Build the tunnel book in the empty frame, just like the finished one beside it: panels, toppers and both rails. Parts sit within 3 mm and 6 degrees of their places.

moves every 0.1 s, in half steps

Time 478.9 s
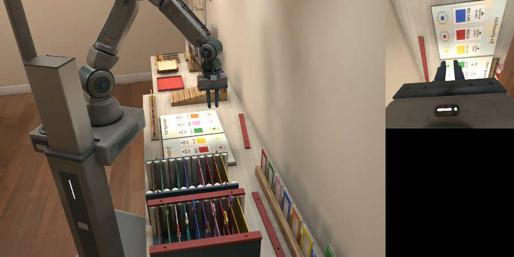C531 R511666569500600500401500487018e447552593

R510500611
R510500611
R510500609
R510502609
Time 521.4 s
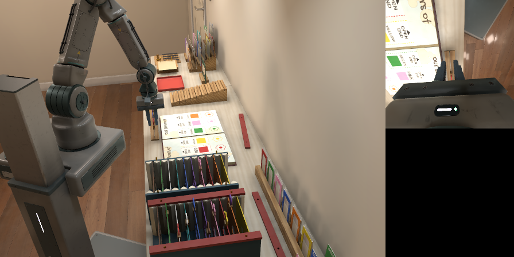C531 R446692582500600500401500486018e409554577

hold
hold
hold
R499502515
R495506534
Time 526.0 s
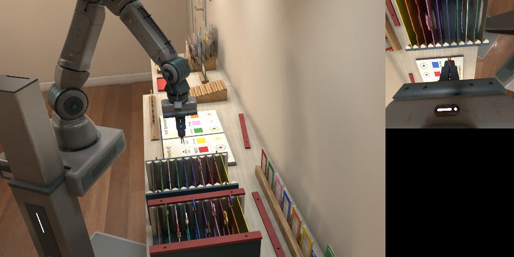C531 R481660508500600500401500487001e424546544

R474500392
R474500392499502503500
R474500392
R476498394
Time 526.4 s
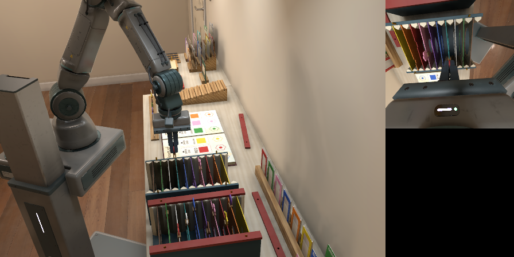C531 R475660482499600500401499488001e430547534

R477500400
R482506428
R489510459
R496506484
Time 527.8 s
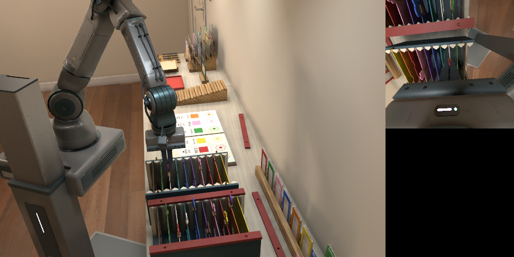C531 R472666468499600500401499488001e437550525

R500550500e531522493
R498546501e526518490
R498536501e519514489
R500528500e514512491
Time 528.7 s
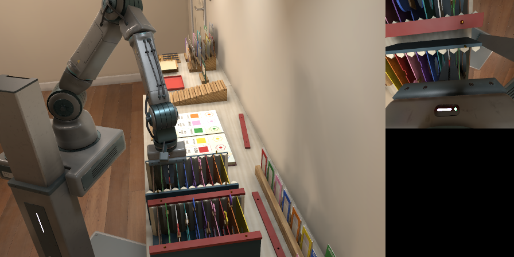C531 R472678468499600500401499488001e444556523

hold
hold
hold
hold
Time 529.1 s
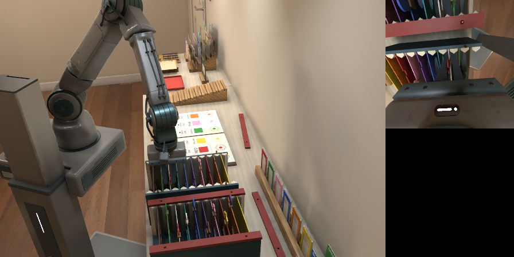C531 R472678468499600500401499488013e445556523

hold
hold
hold
hold
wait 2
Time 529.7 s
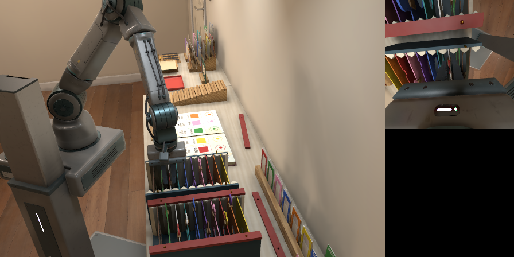C531 R472678468499600500401499488013e445556523

R500484500
R500464500
R501438502
R498422507
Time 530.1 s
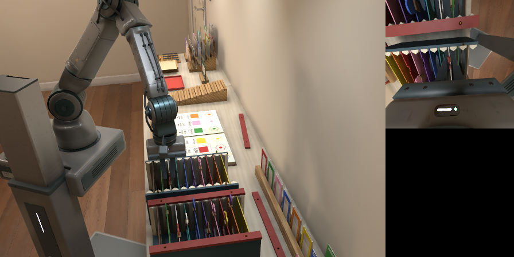C531 R472670468500600500401500488013e440553525

R498418529
R500426553500500500504
R510454579
R518484598
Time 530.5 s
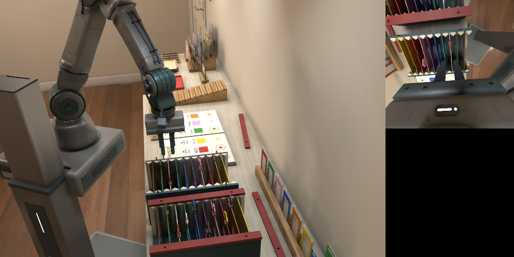C531 R473655479500600500401500488017e426545532

R524500606
R524500608
R524500606
R524500606502498499500
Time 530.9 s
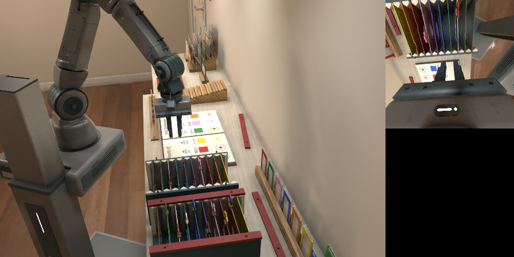C531 R477655502500600499401500488017e420543541

R524500608
R524500608
R520500608
R513500608
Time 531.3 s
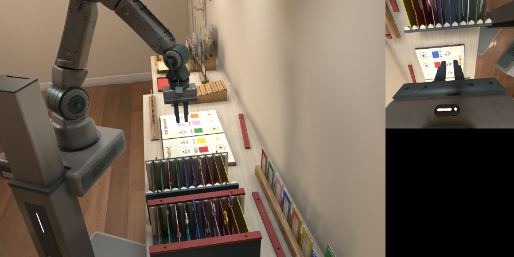C531 R482655525500600500401500487017e416544549

R500500606
R485500605
R466500601
R450500597
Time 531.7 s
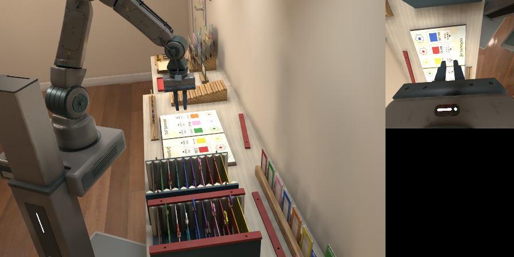C531 R479655548500600500401500487017e410543555

R435500585
R423500577
R420500572502498499500e444484475
R417504570
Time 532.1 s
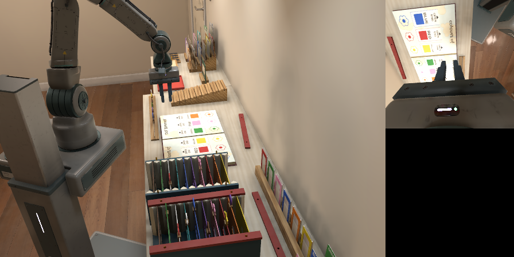C531 R463655565500600500401500486017e397540551

R421520571
R432536571
R450558569
R466576565
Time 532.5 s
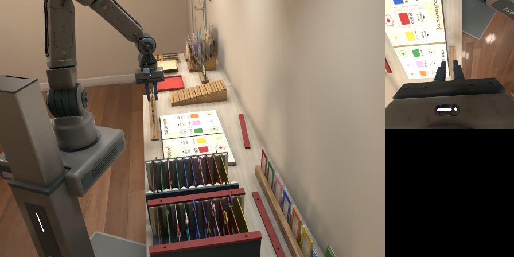C531 R448663580501600500401501486017e392541557

R479588561
R488592555
R492588548
R493580541
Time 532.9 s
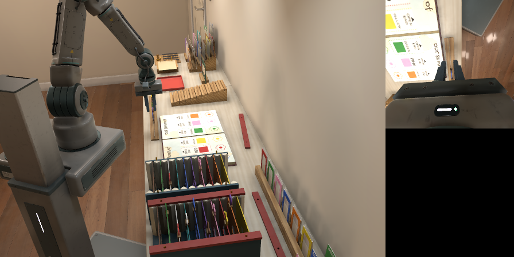C531 R445682592500600500401500486017e397551576

R496562525
R499544509
R500522500
hold
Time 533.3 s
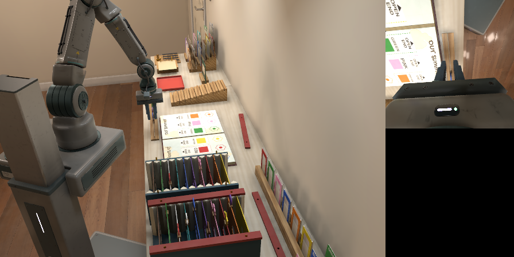C531 R444692595500600500401500486017e402557583

hold
hold
hold
R499502515
R497506533
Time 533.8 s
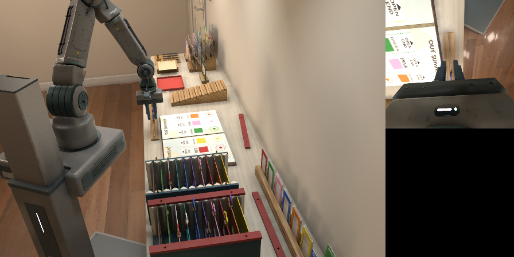C531 R444692596500600500401500486017e402557584

R493510558
R491514576
R490524567
R493534545
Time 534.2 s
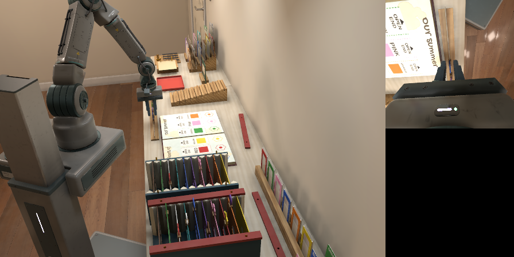C531 R442696609501600500401501486017e398563591

R497536522501502502500
R501530508
R501518502
hold
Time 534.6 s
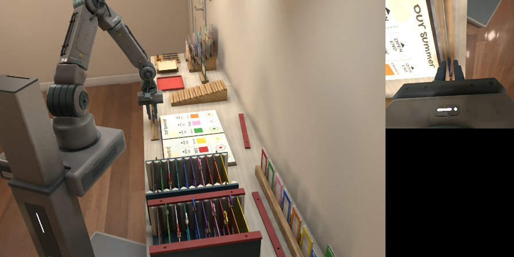C531 R442702613500600500401500487017e400568596

hold
R500500500500500500482
hold
hold
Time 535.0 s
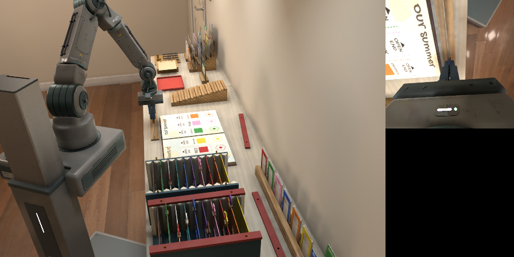C531 R442702613500600500401500487001e400568596

hold
hold
hold
R499484498
R499464498
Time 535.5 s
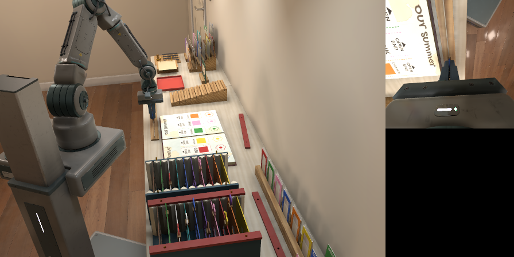C531 R442700612500600500401500487001e400567595

R504438488
R508418476
R514408461
R516406450
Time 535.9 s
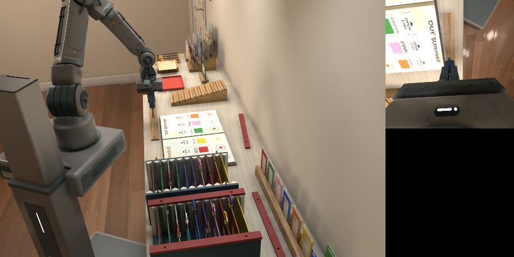C531 R444682606500600500401500487001e394557585

R520406444
R526410442
R538424435
R553438430
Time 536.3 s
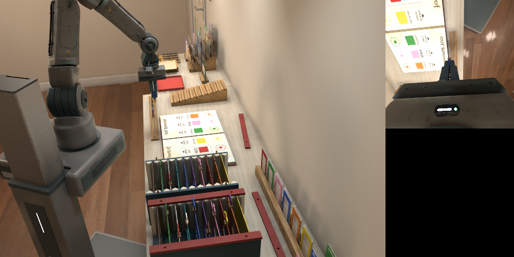C531 R451664593500600500401500487001e392546569

R570462428
R580482428
R585494429
R584498427499500498500
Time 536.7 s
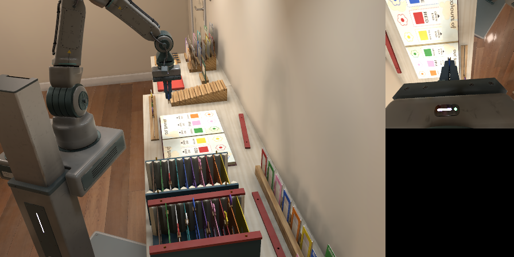C531 R468660578499600500401499487001e401545565

R578500421
R572500417
R563502409
R549500401
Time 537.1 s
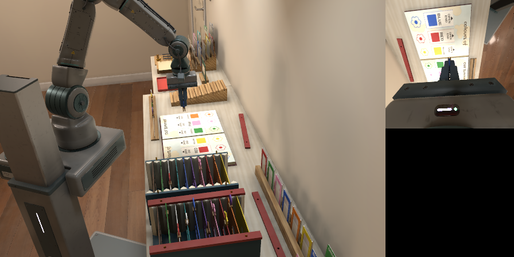C531 R483660559500600500401500487001e413548563

R534500394
R521500393
R507500391
R499500390
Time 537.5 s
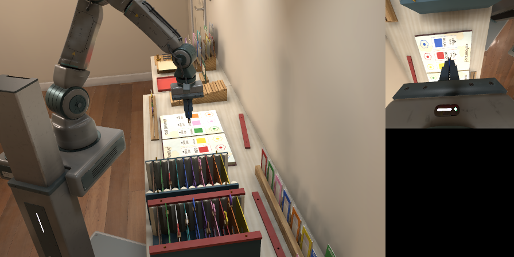C531 R487660536500600500401500487001e420548556

R492498388
R487498388498502501500
R486500390
R487502392
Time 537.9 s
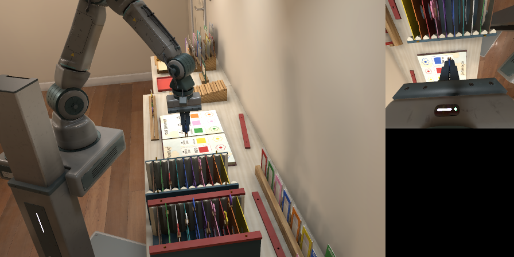C531 R484660512500600500401500487001e425547547

R488500391
R489500398
R492506426
R495510457
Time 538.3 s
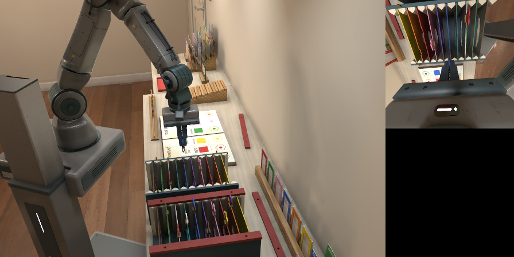C531 R483661493500600500401500488001e430548539

R498508482
hold
hold
hold
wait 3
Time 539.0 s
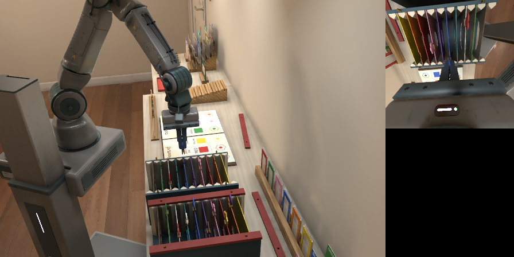C531 R483662492500600500401500488001e432548538

R500514500
R499530498
R499544498
R500550500
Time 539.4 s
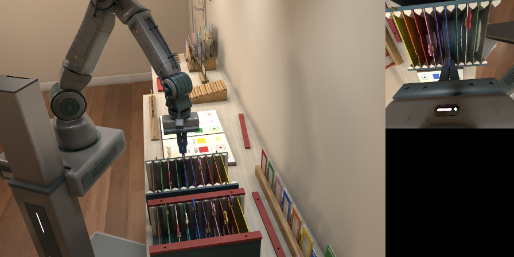C531 R482668492500600500401500488001e435551537

R500546500
R500536500
R500528500
R500522500
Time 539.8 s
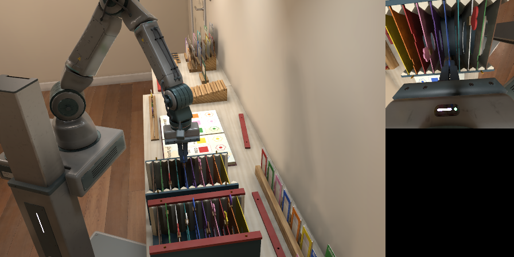C531 R483676492500600500401500488001e441554536

R500514500
hold
hold
hold
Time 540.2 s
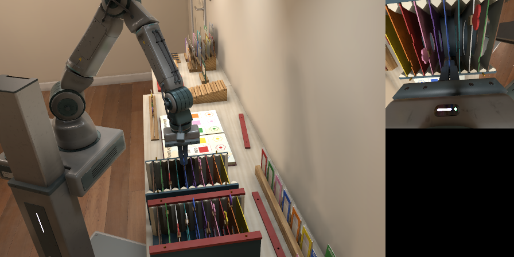C531 R483678492500600500401500488001e442555536

R500500500500500500512
hold
hold
hold
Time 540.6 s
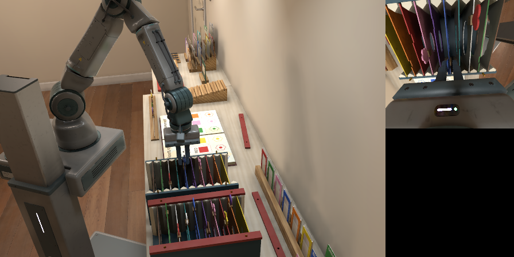C531 R483678492500600500401500488013e442555536

hold
hold
R500484500
R500464500
R499438503
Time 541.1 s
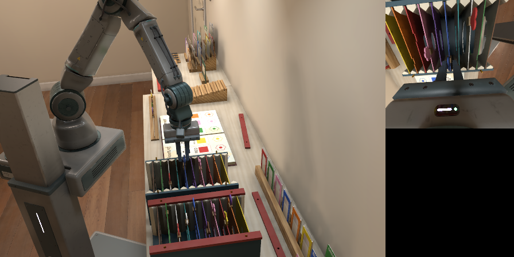C531 R483672492500600500401500488013e440553536

R498420507
R495416527
R494426553500500500504
R499456581
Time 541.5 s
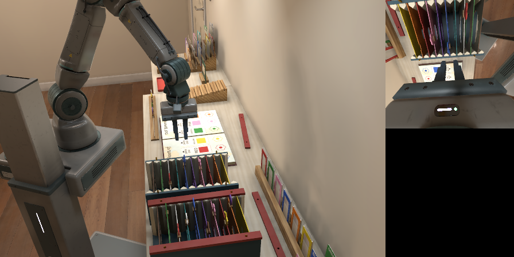C531 R482656500500600500401500488017e426546540

R507484602
R512500610
R510502611
R510500609e481504543
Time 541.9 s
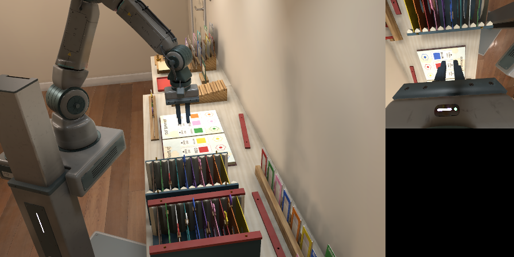C531 R483655523500600499401500488017e418544547

R510500609
R506500611
R501500610
R490500608502498499500
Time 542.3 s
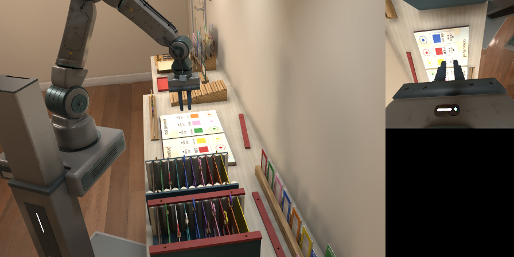C531 R484655547500600499401500487017e414545556

R477500606
R460500602
R447500596
R434500588
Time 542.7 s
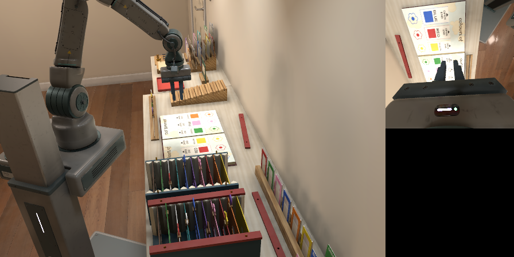C531 R474655568500600500401500487017e406545560

R425498580
R418500574
R418504572
R424518572
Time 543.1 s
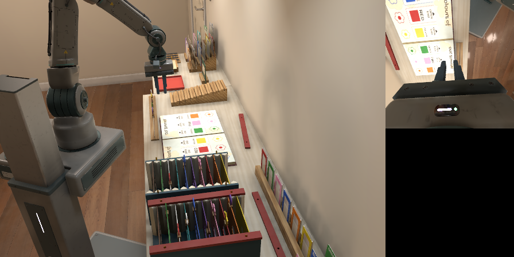C531 R457656584501600500401501487017e395542558

R430534572
R446558568
R459576564
R472588559
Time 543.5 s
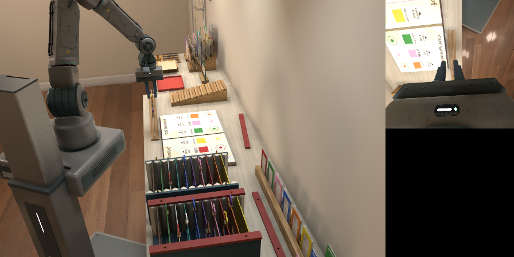C531 R446670598501600499401500487017e391546569

R481590554
R485588548
R487580541
R492564524
